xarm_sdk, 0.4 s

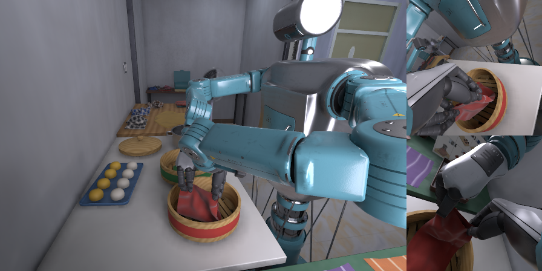R 455 126 933, 0 0 -100, 49 87 0, 0, tips 14 40 125, 22 49 125, 7 49 126. L 382 168 934, 0 0 -100, 50 87 0, 0, tips 13 -39 125, 22 -49 125, 4 -49 125. Base. Camera 510 601 1274, -18 -92 -36, -98 18 3
right.set_servo_cartesian([455.4, 126.3, 933.4, 179.9, 0.2, 150.6])
right.set_gripper_position(0)
right.move_thumb(14.3, 39.8, 124.7)
right.move_index(22.0, 49.1, 125.3)
right.move_middle(7.1, 49.4, 125.8)
left.set_servo_cartesian([381.9, 168.1, 933.8, 180.0, 0.2, 149.9])
left.set_gripper_position(0)
left.move_thumb(13.4, -39.0, 125.1)
left.move_index(21.7, -48.7, 125.2)
left.move_middle(3.8, -48.9, 125.3)
base.move(0.0, 0.0, 0.0)

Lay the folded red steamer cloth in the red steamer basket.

right.set_servo_cartesian([446.4, 105.0, 910.7, 173.4, 0.1, 150.6])
right.set_gripper_position(3)
right.move_thumb(18.9, 68.8, 111.5)
right.move_index(18.3, 28.7, 115.5)
right.move_middle(5.2, 39.3, 120.3)
left.set_servo_cartesian([372.8, 146.7, 911.6, 173.3, 0.1, 150.1])
left.move_thumb(18.4, -69.7, 111.5)
left.move_index(18.4, -29.1, 115.3)
left.move_middle(4.8, -40.1, 120.3)
base.move(-0.1, 0.0, 0.0)
